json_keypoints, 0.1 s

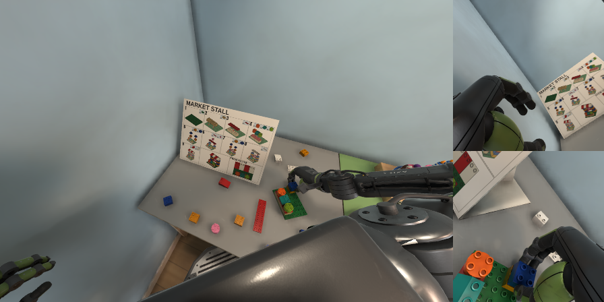R 277 -392 49, 1 6 -100, 99 -17 0, 25, tips 15 26 124, 24 65 126, 6 67 125, -10 42 56, -22 42 51. L 198 302 271, 55 -54 -64, -45 46 -77, 42, tips 15 -18 124, 24 -76 126, 6 -75 125, -10 -40 66, -21 -39 59. Base. Head -19 51. Camera 91 -25 637, 60 -21 -77, -32 -95 0
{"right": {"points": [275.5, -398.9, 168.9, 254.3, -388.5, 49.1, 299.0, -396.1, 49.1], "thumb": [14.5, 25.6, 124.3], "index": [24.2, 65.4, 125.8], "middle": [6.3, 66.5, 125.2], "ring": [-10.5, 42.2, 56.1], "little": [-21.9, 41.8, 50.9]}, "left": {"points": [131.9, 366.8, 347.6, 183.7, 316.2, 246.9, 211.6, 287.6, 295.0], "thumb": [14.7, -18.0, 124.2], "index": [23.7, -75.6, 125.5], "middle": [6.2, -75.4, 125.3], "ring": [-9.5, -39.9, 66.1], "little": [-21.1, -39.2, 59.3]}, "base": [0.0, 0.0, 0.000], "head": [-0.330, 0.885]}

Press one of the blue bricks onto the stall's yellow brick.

{"right": {"points": [273.6, -398.4, 159.7, 259.9, -389.3, 39.9, 289.6, -394.3, 39.9], "thumb": [19.4, 59.7, 110.4], "index": [21.2, 46.2, 118.7], "middle": [5.5, 50.6, 118.3], "ring": [-10.5, 42.1, 56.4], "little": [-21.3, 41.1, 50.8]}, "left": {"points": [131.8, 367.2, 347.5, 183.5, 316.6, 246.9, 211.4, 288.0, 294.9], "thumb": [14.7, -18.1, 124.2], "index": [24.2, -76.3, 125.5], "middle": [6.1, -75.2, 125.3], "ring": [-9.5, -39.9, 66.3], "little": [-20.8, -39.3, 58.4]}, "base": [-0.2, 0.0, 0.000]}
